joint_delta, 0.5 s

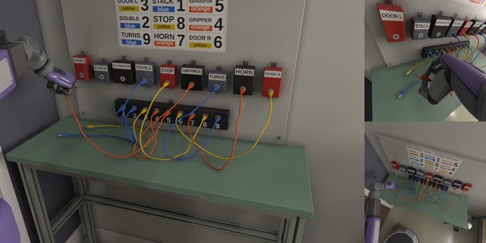R joints -40 91 91 -26 -64 86, 612 395 997, 11 37 -92, 85 -52 -11, 0, tips 18 36 104, 19 59 104, 7 33 70, -8 29 65, -16 31 56. Torso joints 684. Base. Camera -23 -525 1367, 76 49 -42, 53 -85 -1

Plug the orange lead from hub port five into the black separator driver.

R556527545452385639500t501509495i501491495m500500500r500500499l500500501 B500500500
